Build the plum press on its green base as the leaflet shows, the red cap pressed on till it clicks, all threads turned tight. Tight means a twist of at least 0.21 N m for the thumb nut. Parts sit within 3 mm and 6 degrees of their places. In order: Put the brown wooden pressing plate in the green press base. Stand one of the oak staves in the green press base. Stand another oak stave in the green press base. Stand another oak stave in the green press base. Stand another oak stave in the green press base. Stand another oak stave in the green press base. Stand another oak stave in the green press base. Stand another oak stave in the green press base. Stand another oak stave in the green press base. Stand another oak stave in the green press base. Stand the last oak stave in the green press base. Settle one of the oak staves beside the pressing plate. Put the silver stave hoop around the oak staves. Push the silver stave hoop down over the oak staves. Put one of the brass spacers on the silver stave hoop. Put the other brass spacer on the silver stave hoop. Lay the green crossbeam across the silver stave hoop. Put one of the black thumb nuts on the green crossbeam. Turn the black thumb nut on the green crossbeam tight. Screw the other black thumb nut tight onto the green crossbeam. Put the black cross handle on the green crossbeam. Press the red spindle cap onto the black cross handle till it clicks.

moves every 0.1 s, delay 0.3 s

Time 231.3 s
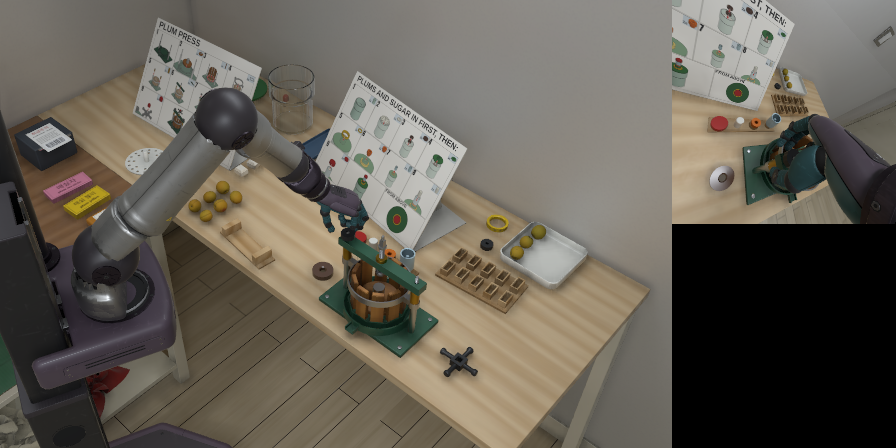C543 R507800564500600500598500519036t516524624i524570625m508578627r490541566l479539560e458682501

R520500505i497492499m500498499e512510500
R512500528i499498500m500501500
R501500539i499500500
R489499538
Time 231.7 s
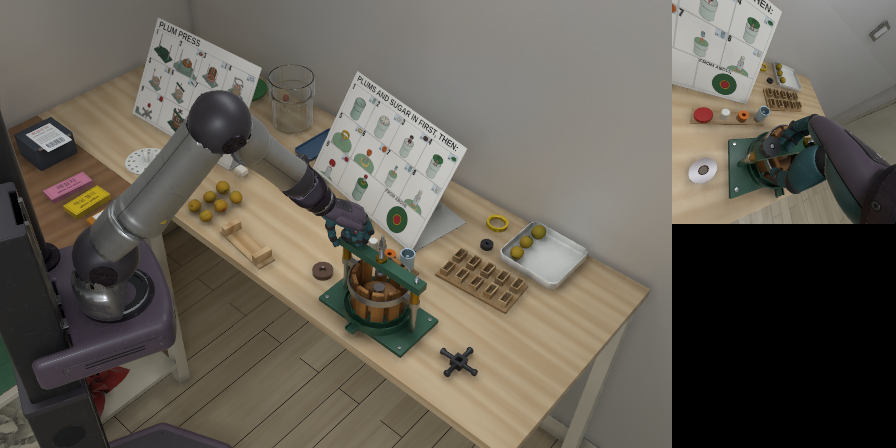C543 R512801555500600500598500518032t515523624i524571625m506569625r490541566l479539560e459682497

R480499532t507505500i500501500
R477498514t510509500
R478500491
R486499471t500501500
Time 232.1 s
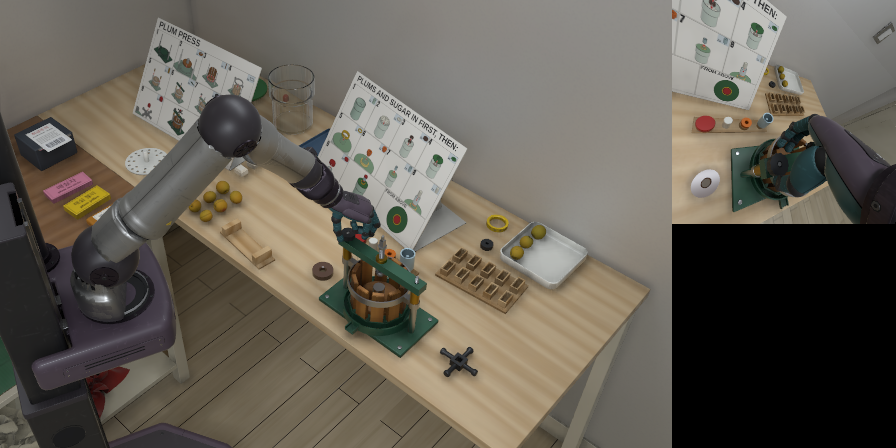C543 R513801565499600500598501518039t511517625i523570625m506570625r490541566l479539560e461685502

R497499462
R507501472
R512502489500498500500t499499500m498489498
R511503499500482500500m499487497
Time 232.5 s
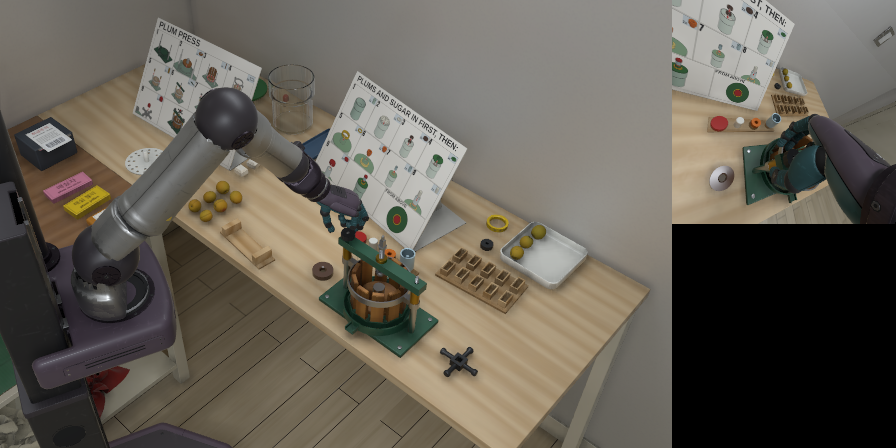C543 R507801566500600500598500519034t516524624i523571625m507575626r490541566l479539560e459683502

R507502502500466500500i498495500m499489498e507504482
R503500501500467500500m500494498e505502482
R500499500500478500500i500499500m500497499
Ri500501500
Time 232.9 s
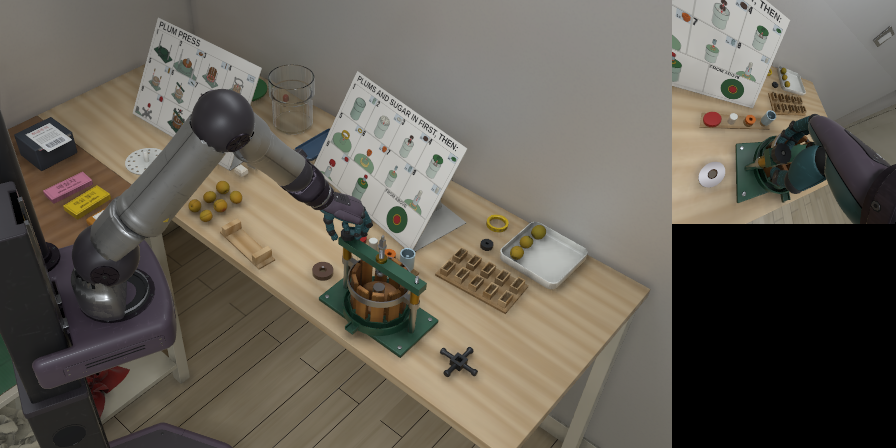C543 R510801561500600501597500524034t515523624i524572625m506572625r490541566l479539560e459682499

Rm500499500
Rm500501500
hold
Rt500506500i500495500m501501501
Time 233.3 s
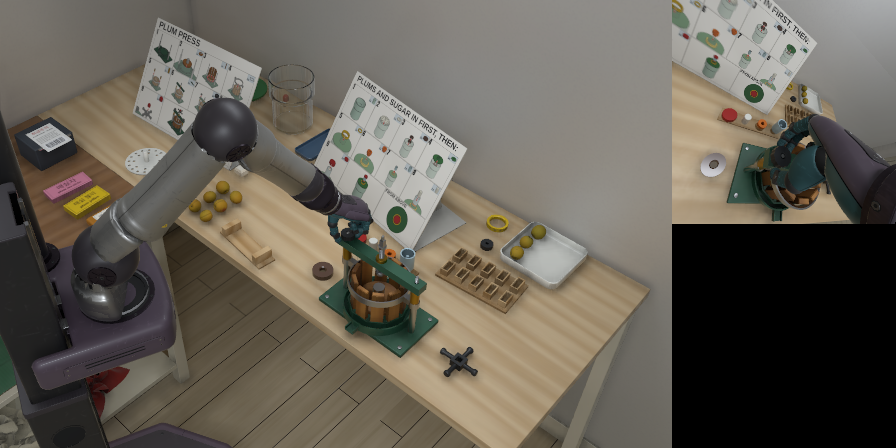C543 R511801561500600500586500550031t515523624i523570625m506567624r490541566l479539560e460682495

Rm501501501
Ri500494500m500501501
Rt500501500i500498500m500499500
Rt501512497i499493498m500493498r500500499l500500498
Rt502524492i499488496m500489496r500500497l500500497
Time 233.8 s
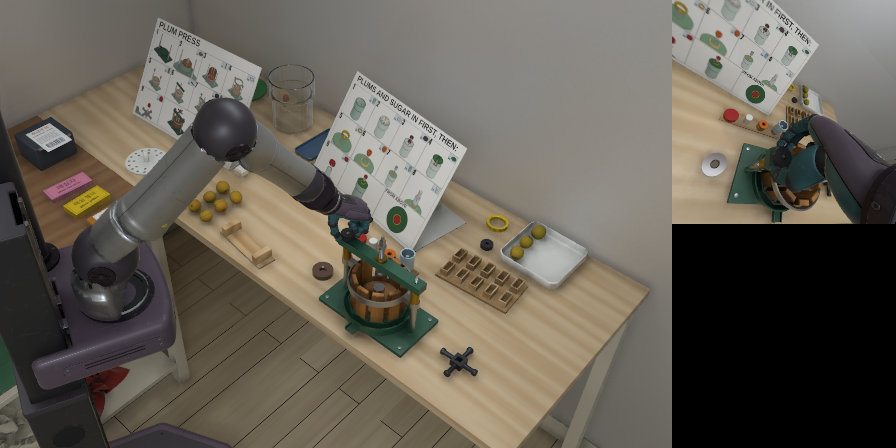C543 R511801561500600500586500551027t515526625i524568626m506569625r490541566l479539560e460682495

R499500499500501500500t504531487i498484494m499486494
R499499499500505500500t504530488i498485495r500500497l501500497
R500499500500510500500t504531488i498484495m499485494r500500497
R500499499500514500500t504530488l501501498
R500499499500517500500i498485495r500500497l500500498
R500499499500518500500
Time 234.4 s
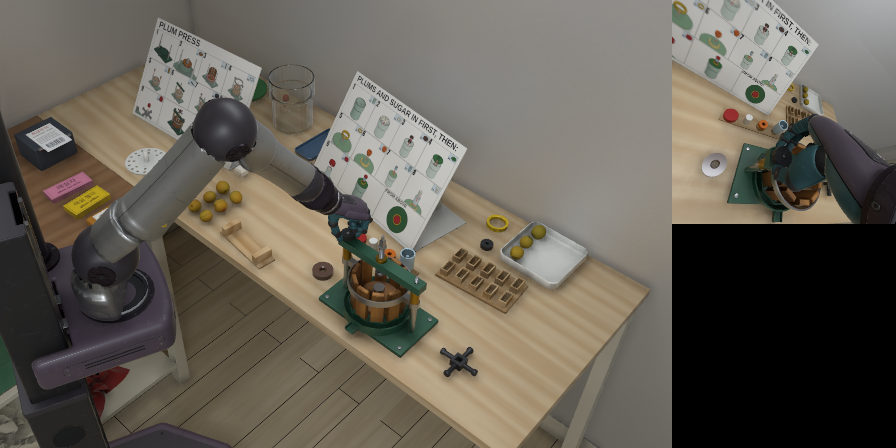C543 R511801561500600500587500550024t514529624i524566625m506568625r490540563l479539557e460682495

R500500498500518500500t508531488m499484494r500501497l500500498
R500500498500518500500
R500500497500518500500t512531488i497487496m498483493r500501498l500501498
R500500497499518501500
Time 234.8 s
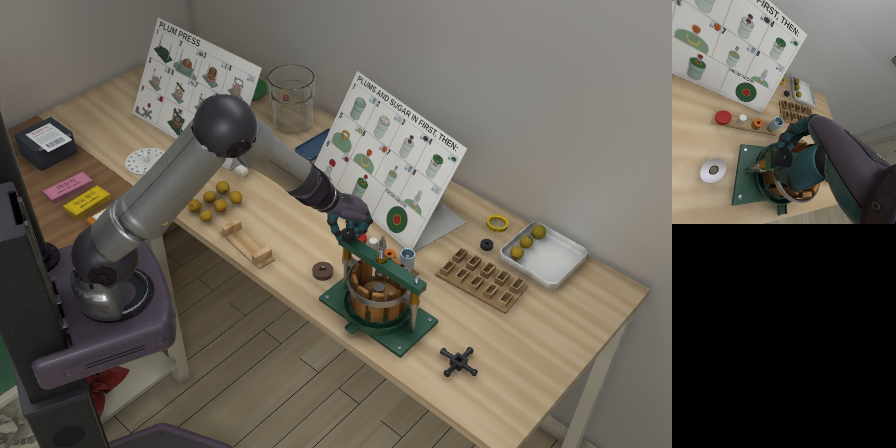C543 R510801562500600501594500534024t510528624i524564625m507569625r490540559l479539554e459682498

R500500497499519501500t514532488m497481493r499501498l500501499
R500499498499519501500m498484494l500501499
R499499498500518500500
R499499498500518500500
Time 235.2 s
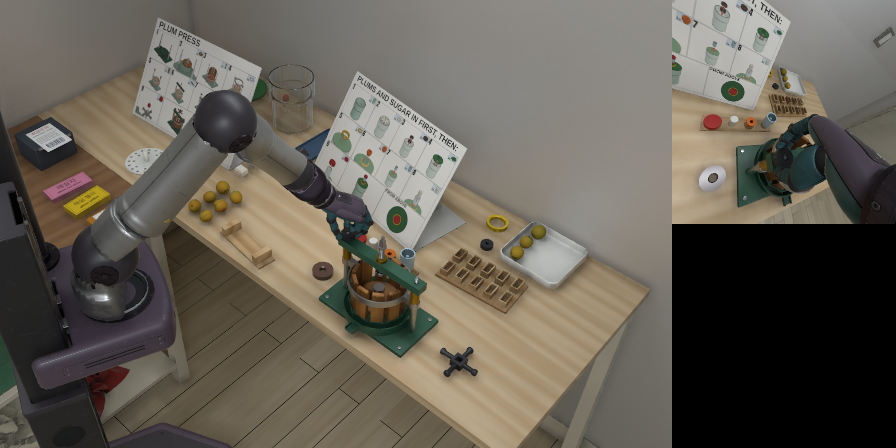C543 R511801562500600501599500516023t511528624i524565625m507568625r490541557l479540552e459683502

R499499498500518500500
R499499499500518500500
R500500499500518500500i497484494m499486494r500501500l500501500
R500500499500518500500
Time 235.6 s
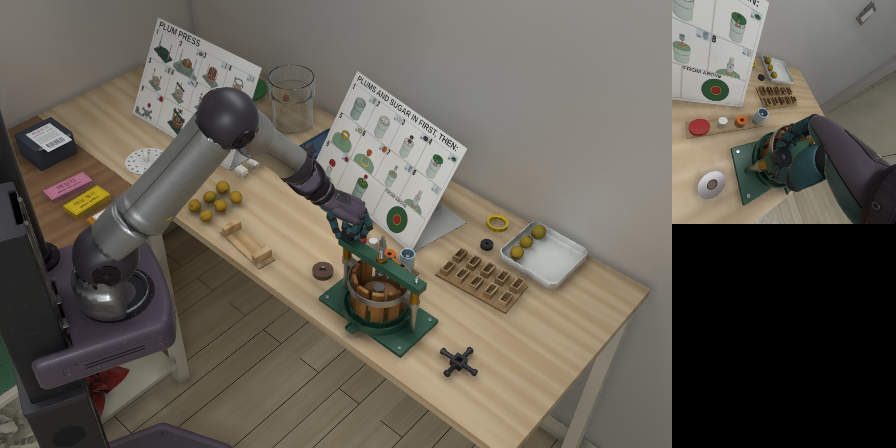C543 R511801562500600500600500499023t514528624i524565625m507567625r490542556l478541551e460684504

R499499499500518500500
R499499498500518500500
R499499498500518500500
R499499497499518500500t512531487i498485495m498485494
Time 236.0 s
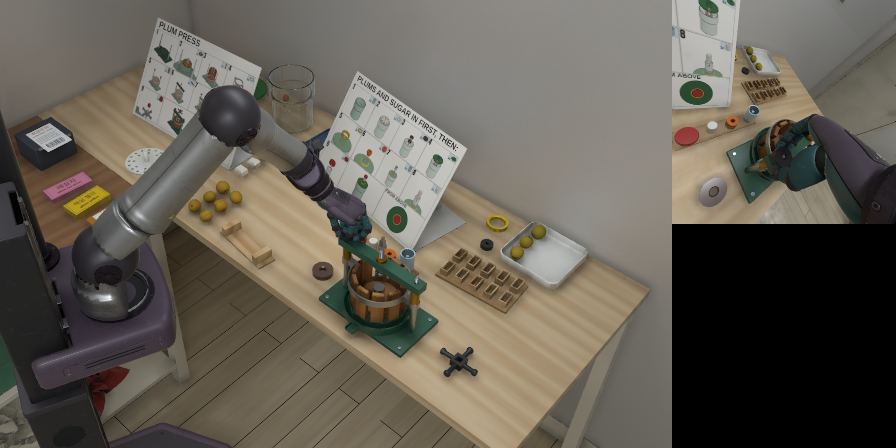C543 R511801562500600501598500478023t514528624i524565625m507567625r490543556l478542551e460685508

R499499497499518500500
R499499497500518500500t515531487m498484494
R499500496500518501500
R499499496500518501500t506529488
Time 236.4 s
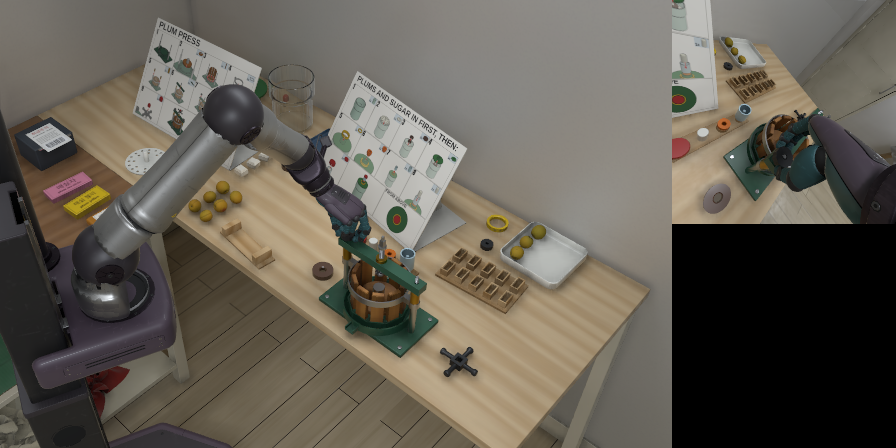C543 R511801562500600500592500461023t511529624i525565625m506568625r490543556l478542551e461687512

R499499496500519501500
R498500496499519500500
R497500495499518500500t498524490m500482493
R496500494499513500500t497525490i497487496m500481493
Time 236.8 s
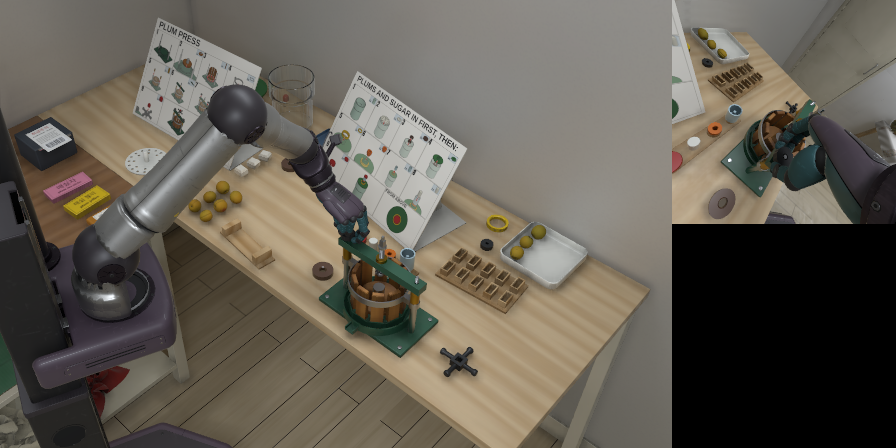C543 R511801563500600501583501445019t522532623i525563625m505569625r490543556l478542551e462690514

Rt494524490m500483494
R495499494500504501500
hold
hold
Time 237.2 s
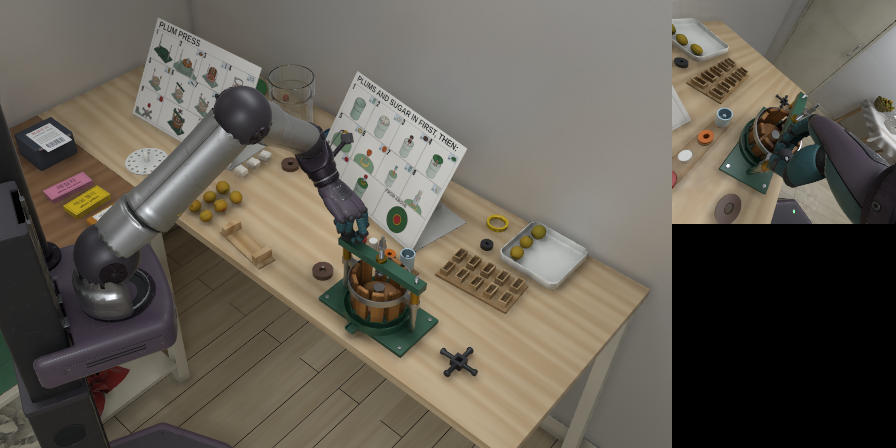C543 R512801563501600501573500432011t526538622i524560624m506568625r490543556l478542551e463691517

hold
R494499494t497512496i499494498m500491497
R494499493499500501500t500500499i501500500m500499500
R494498493499495501500t500498500i500502500m500502500
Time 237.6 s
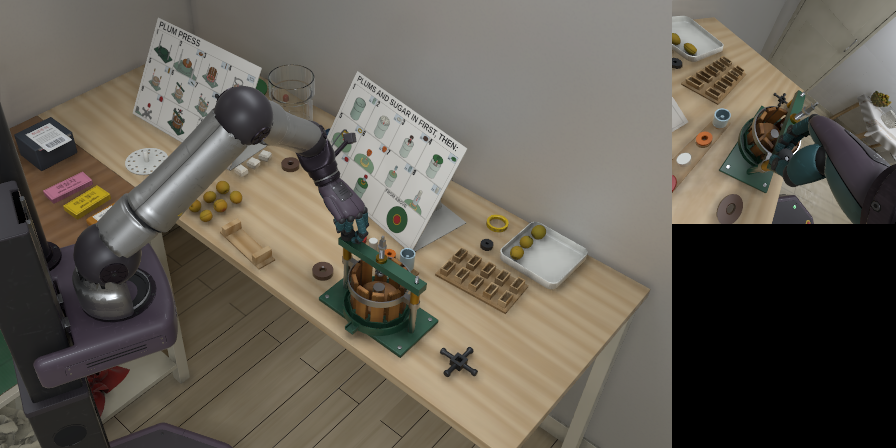C543 R512801563500600501572500431011t525538622i524560625m506568625r490543556l478542551e463692517

R495498494499489500500t499496500i499503500m499504500
R497498496500484500500t493488501i500509499m500510499r500499502l500499501
R497498497500481500500t487484502i499510500m500507500r500499504l501498505
R498498498500480500500t485484502i499510500m500501500l500499503
R500498500501477500500t488490501i499504500r500499506l501498505
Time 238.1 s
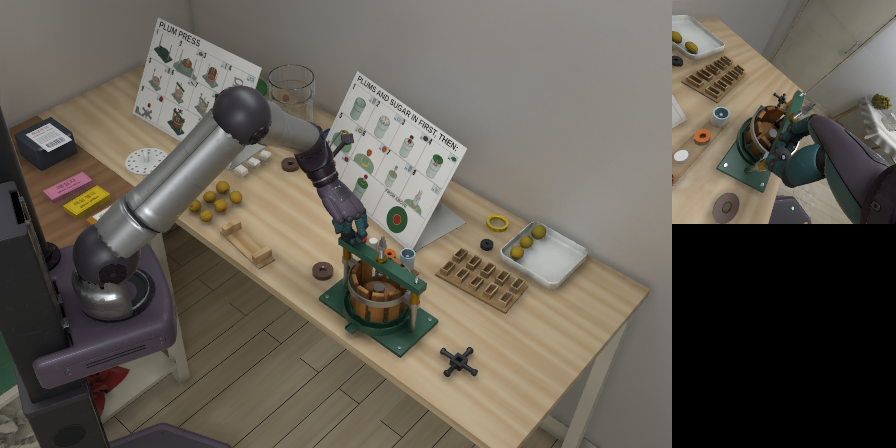C543 R511801562500600500576500435020t530534622i525566625m506571625r490543556l478542551e462690515

R500499500501467500500t496498500i499500500m500497500l501499504
R500499499501456500500t500502500i500498500r500499505
R499499499500447500500r500499503
R498499499500442500500t501502500r500500502l500500501e496488462
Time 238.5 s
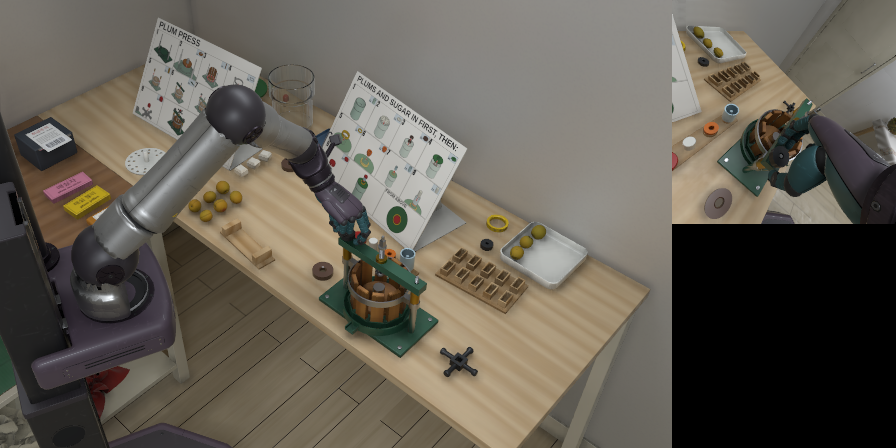C543 R511800561500600500589500454044t514517624i524575625m506575625r490541562l478540556e461687511

R498499499500440500500r500500501l500500501
R498499498501442500500
R498501498501457500500
R498502498
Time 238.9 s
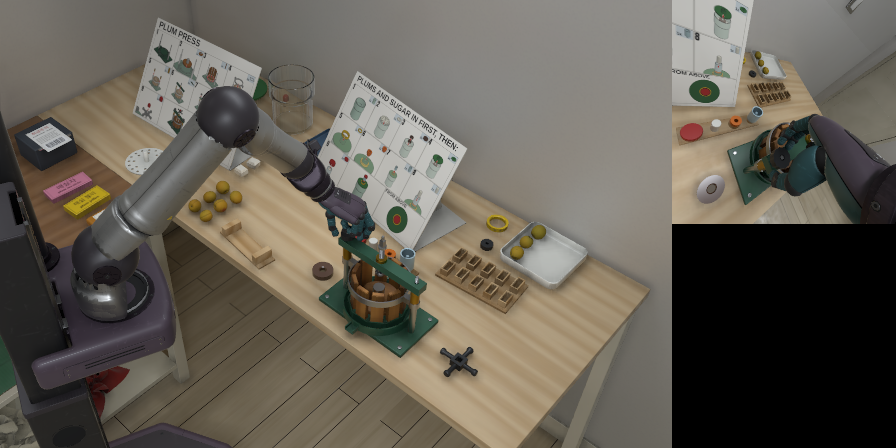C543 R511800561500600500600500507040t515519624i524574625m506574625r490540566l479539559e459683501

R499502499
hold
hold
hold
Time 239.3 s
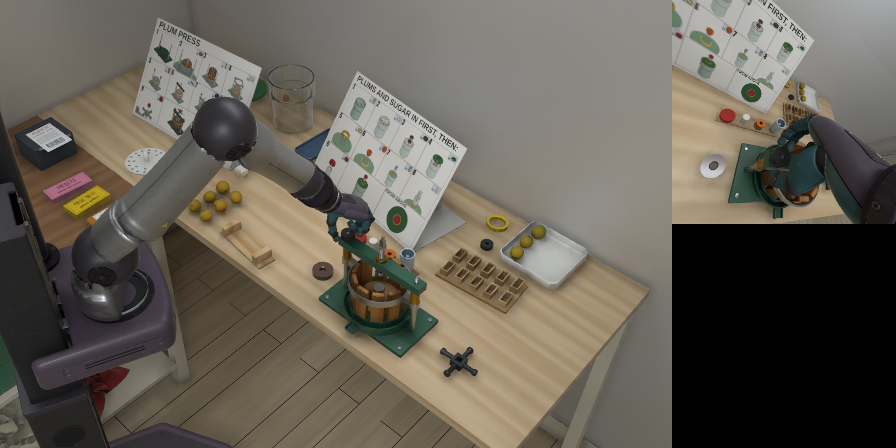C543 R511801561499600500587501549040t515520624i524574625m506574625r490540566l478539559e460682494

Rt500505500i500495500m500495500
hold
Ri500495500m500495500
Rt500504500i500495500m500495500
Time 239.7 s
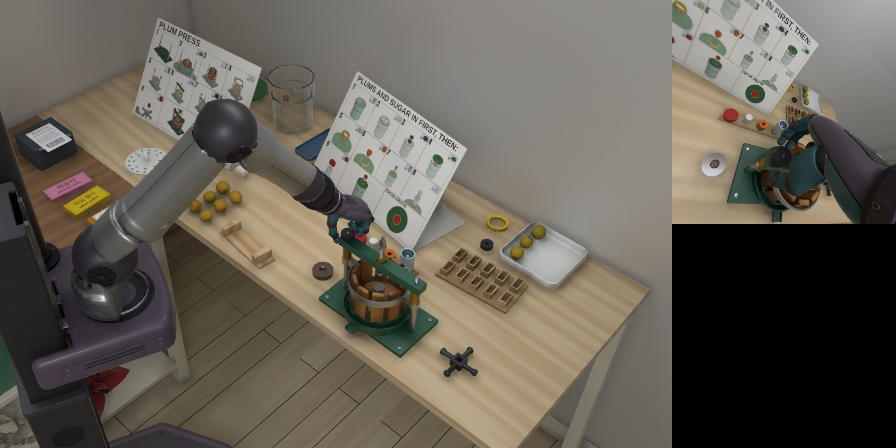C543 R511801561499600500586500551038t515520624i524573625m506573625r490540566l478539559e460682494

Ri500495500m500495500
Rt500504500i500495500m500499500
Rt500505499i499498499m500497499
Rt501517495i498493497m500491496r500500498l501500498
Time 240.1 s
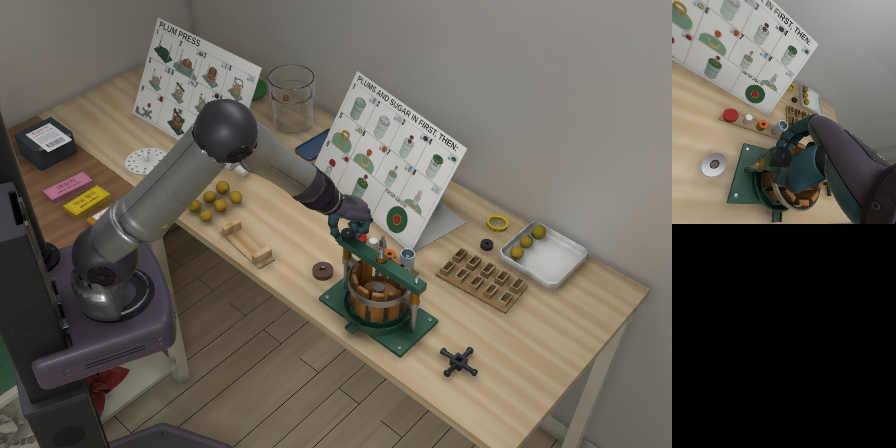C543 R511801561499600500586500551027t515525624i524567626m506568626r490540566l478539559e460683494

Rt502527491i498487496m499486494r500500497
Rt503529489i498485495m499484493l501500497
Ri498484495m499483493r500500497
R499499499500505500500t502521493i498489497m500487495r500500497l501500498
R499499499500510500500t502523493i498488497m500486495l500500498
R499499500500515500500t502526491i498487496m499485494r500500497l500500498
R499499500500516500500t503529489i498485495m499483493l500500498
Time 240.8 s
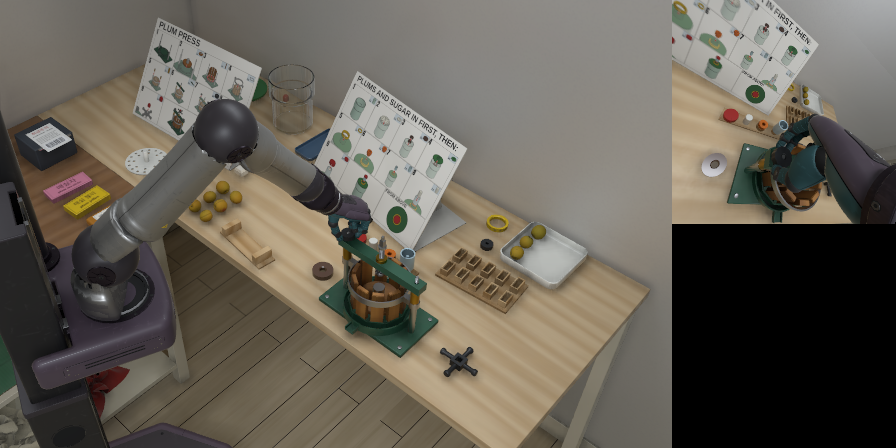C543 R511801561500600500587500550024t515528624i524566625m506567625r490540562l479539556e460683494

R499499499500517500500r500501497l500501498
R499499498500517500500t507529489l500501498
R499499498500518500500i498487496m498481492r500501498
R499500498499518500500
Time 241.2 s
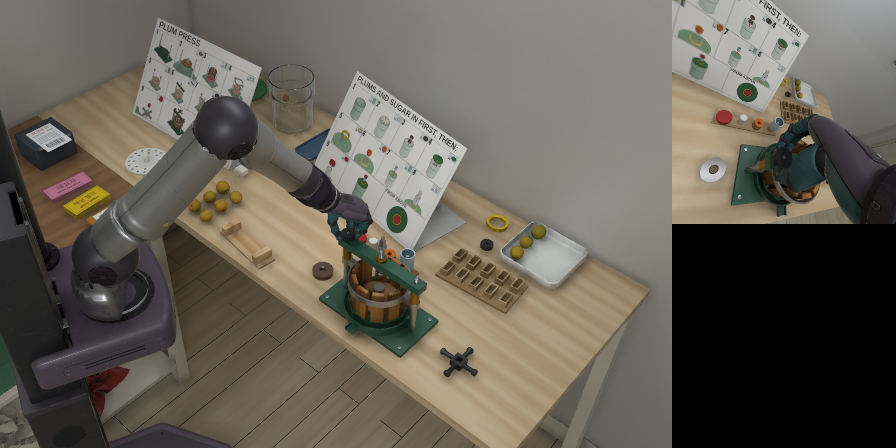C543 R511801562500600501593500536024t512528624i524564625m508568626r490540559l479540553e460683497

R500500497499518500500t511529489r500501498l500501499
R500500497499519501500
R500500496500519501500t515529489i498489496m497479491
R500500496500519501500t516529489r499502499
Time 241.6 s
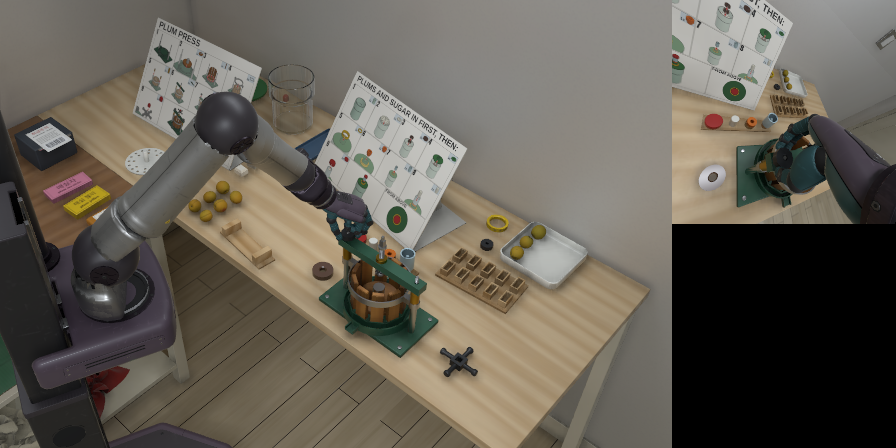C543 R511801562500600501598499519023t508528623i524563625m509570626r490541557l478541552e460683500

R500500495499519501500
R500500495499520501500t518530489i498490497
R500500494499520501500t513528489m495476490
R499500493499520501500t505524490m495475489e505507508
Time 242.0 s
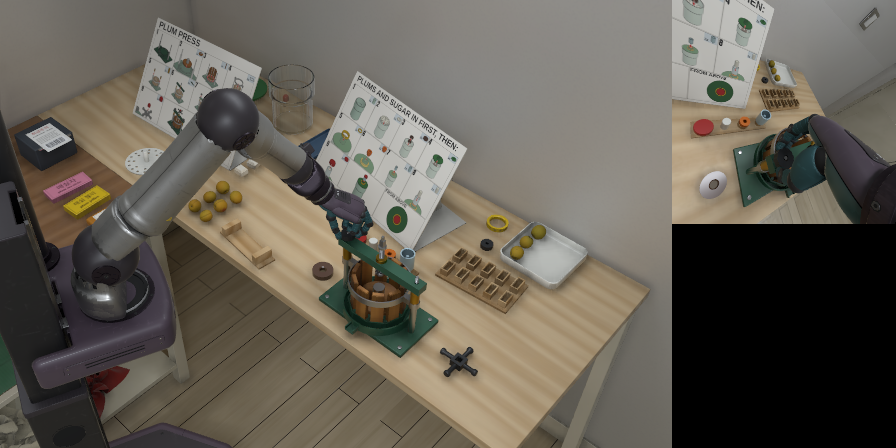C543 R511801563500600501600500501023t512529624i524562624m510571626r490543556l478541551e460684504

R498500491499519501500t493514494i499492497m496481493
R496500490498519501500t493503499
R495500489498519501500
R495501489498520501500t494507497i499490496m496478491
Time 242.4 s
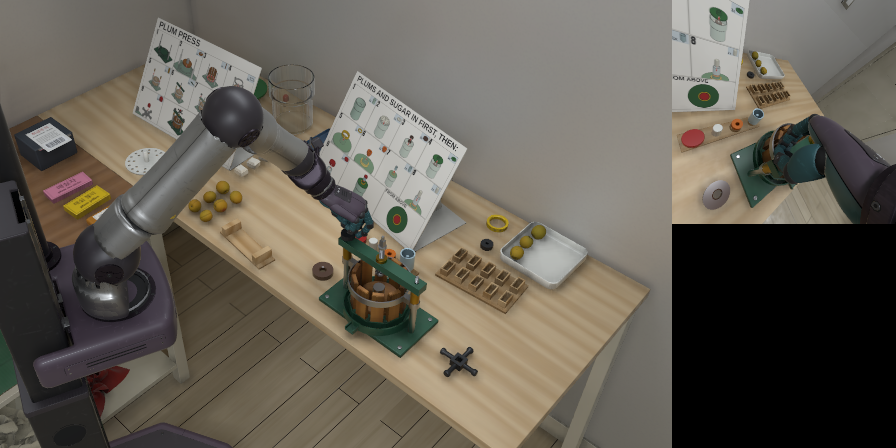C543 R512801564500600502598500482000t525550616i523557623m509568626r490543556l478541551e461686507

R495501488498520501500t495508497i498490497
R495501488498520501500i498489496
R495502487497520502500t496508497i498488496m496476490
R494502487497521502500i499487495
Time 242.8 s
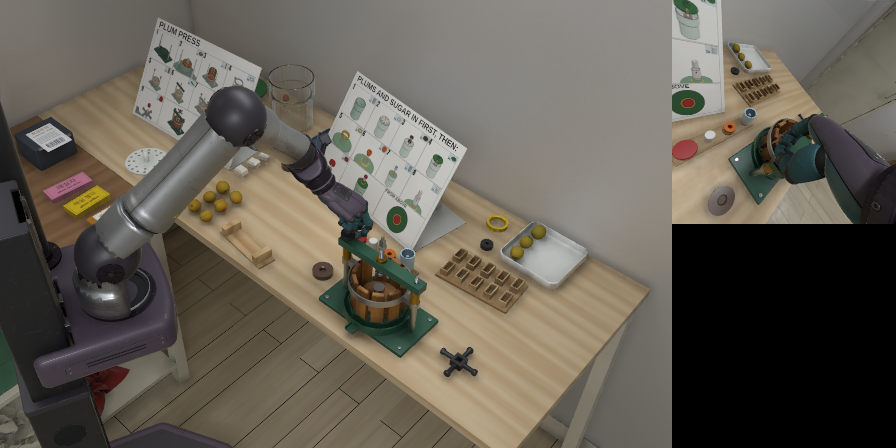C543 R512801565501600503594500465000t523551617i523558624m510569628r490543556l478541551e462687510

R494502487497521502500t496508496
R493502488497520502500t496509496i498486495m493476490
R493502488497520502500
R492502487497519503500i497486495
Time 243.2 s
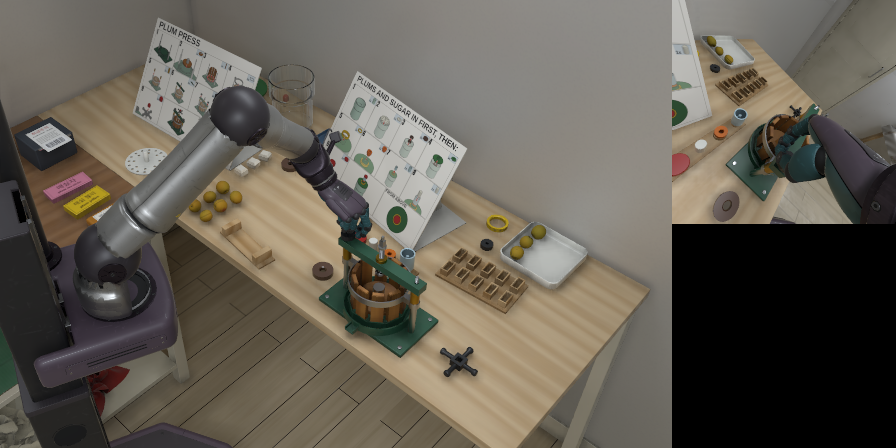C543 R513800564502600503585500448000t523551617i524558625m513568628r490543556l478541551e463689513

R491503487497515503500t497511495i497485494m492475489
Ri497484494
R490503486
Rt498511495m493475488
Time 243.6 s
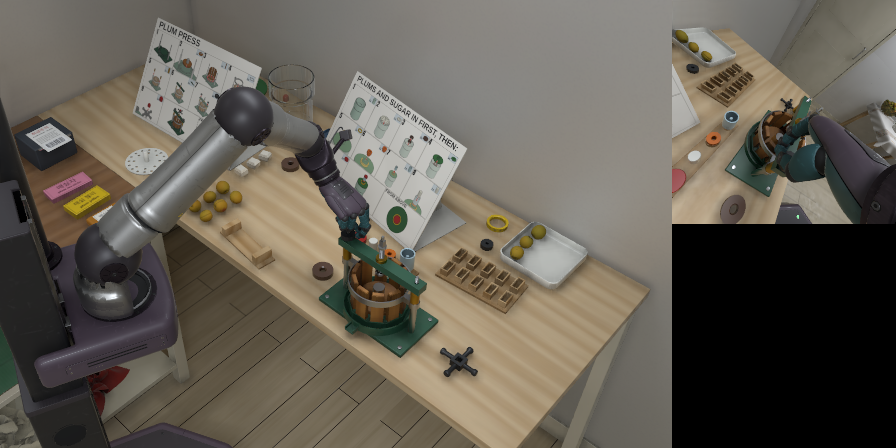C543 R513800565502600503575501434000t521552618i523558625m513567629r490543556l478541551e463691515

Ri497483493
Rt498512494m492475488
Rm493478490
Rt496502499i498490496m493482492r500499502l500500501
Rt495483504i500505499m494498496r500497506l500499503
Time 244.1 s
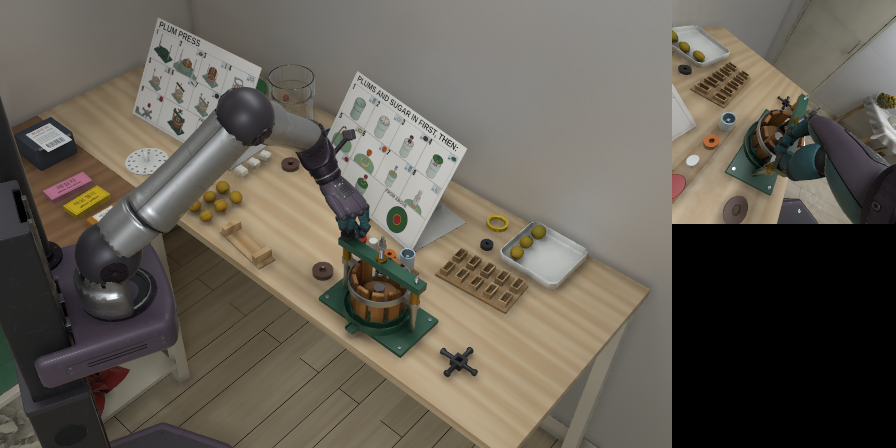C543 R514800565503600504574501433000t521552618i524558626m513566629r490543556l478541551e464691515

Rt494470506i500514500m494506497r500498507l501498507
R490503485496504503500t495470505i501515500m494509497
Rt496477503m492505496r500500502
Rt499491500i500507500m490501496r500500502l500500502
R497501482t500498500m489498496r500500502
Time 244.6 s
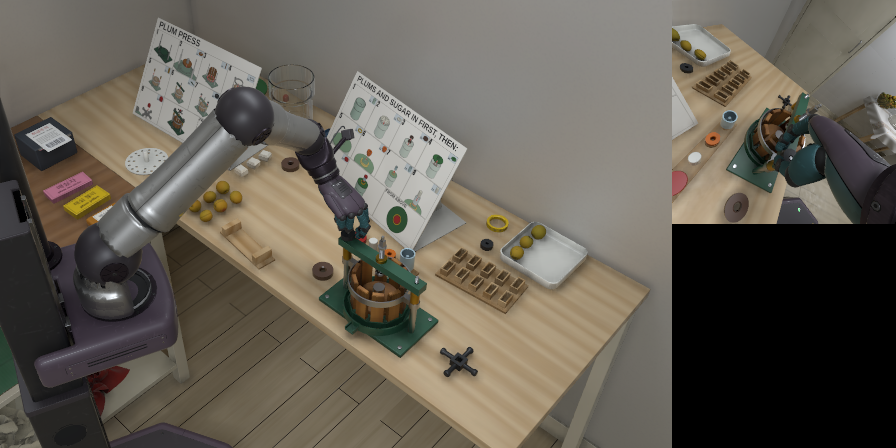C543 R512801566502600504574501433028t516528624i524567625m515574627r490541562l478539557e463691516

Rm488497497l500500501
Ri499504501m487496498r500500502
R499499496499502501500m498498501
R501502502499496501500m502500502r500499501
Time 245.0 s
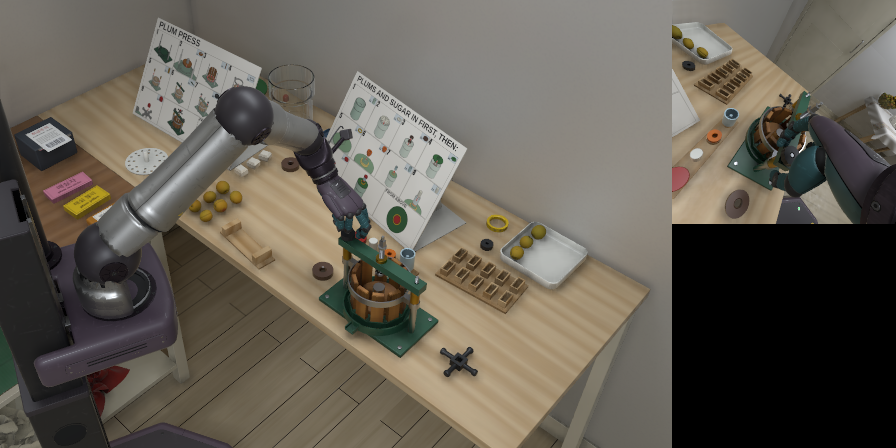C543 R511801562500600501573500431039t515520624i524572625m507575623r490541565l478539559e464691515

R500500502500490500500m503500502
R499498499500484500500m502500501
R499498498500482500500
R499498498500481500500
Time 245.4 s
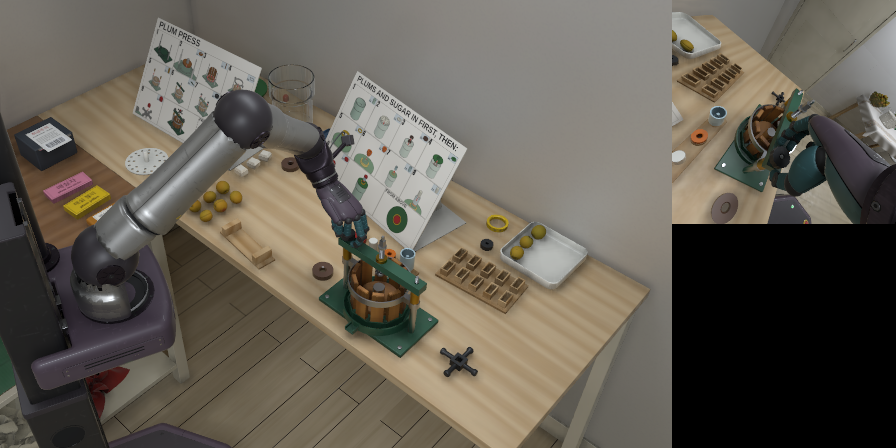C543 R511801561500600500574500433039t515520624i523574625m505574625r490540566l478539559e464692515

R499497499500479500500
R500497499501470500500
R499498499501459500500
R499499498501450500500
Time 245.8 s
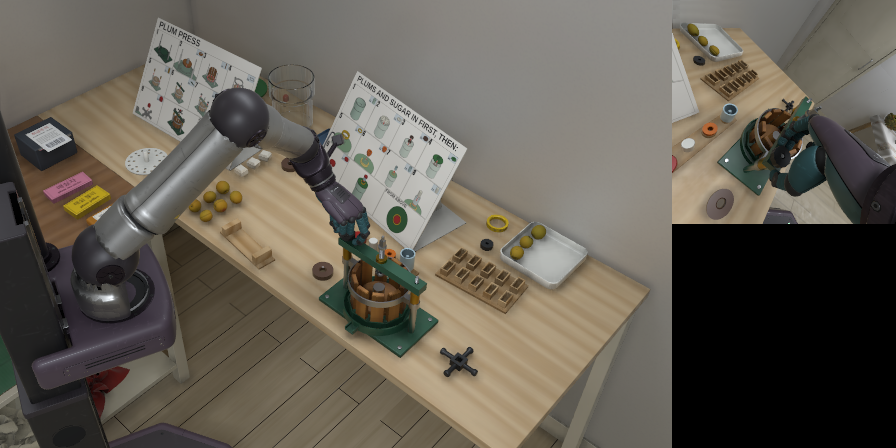C543 R511801561500600500586500449039t515520624i523574625m506574625r490540566l478539559e463689512

R498499498500448500500
R498501498500461500500
R498502499500477500500
R499502499
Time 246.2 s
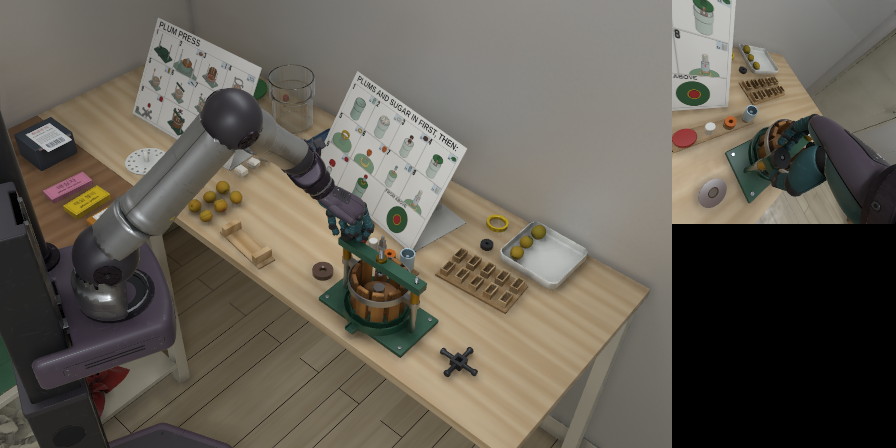C543 R511800561499600500600501494039t515520624i523574625m506574625r490540566l478539559e460684504

hold
hold
R499500499
hold
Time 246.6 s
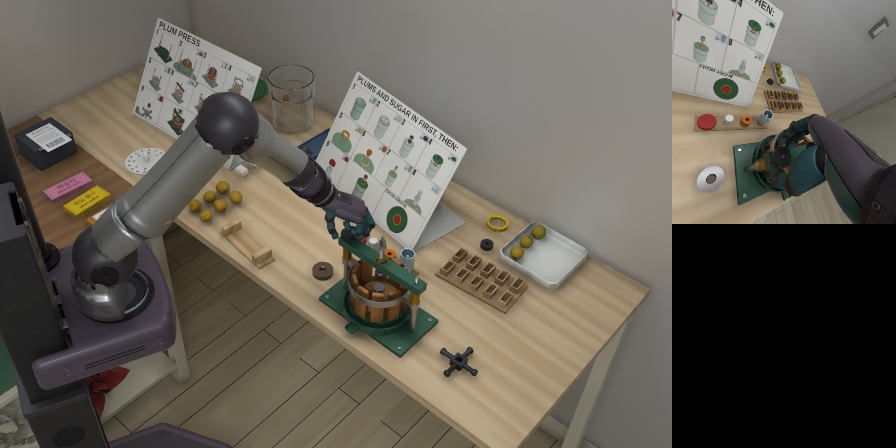C543 R511801561499600500599501514039t515520624i523574625m506574625r490540566l478539559e460683500

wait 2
Rt500504500i500495500m500495500
hold
Ri500495500m500495500
Rt500503500i500495500m500495500
Rt500503500i500495500m500495500
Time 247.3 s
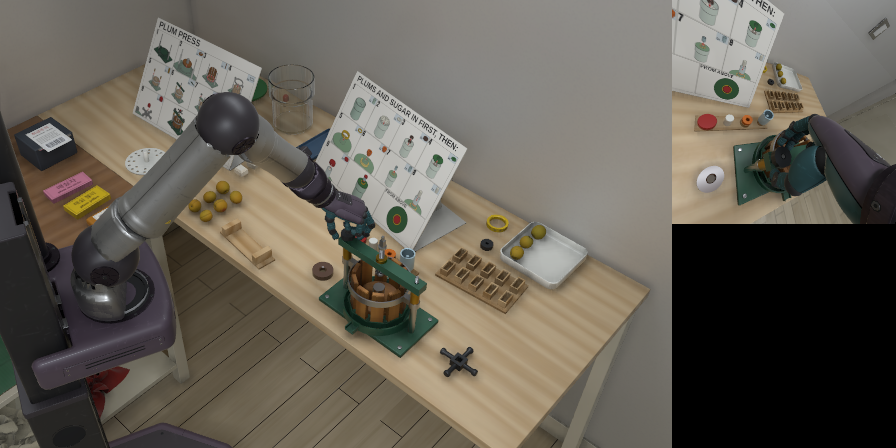C543 R511801561500600500599500515033t515523624i523570626m506570625r490540566l478539559e460683500

Ri500499500m501500500
Rt500499500i500498499m500499500
Rt501510498i499493498m500495498r500500499l501500499
Rt502521494i498486496m499488496r500500497l501500497
Rt503530490i498483495m499484494
Ri498483495r500500497
R499499499501505500500r500500497l501501498
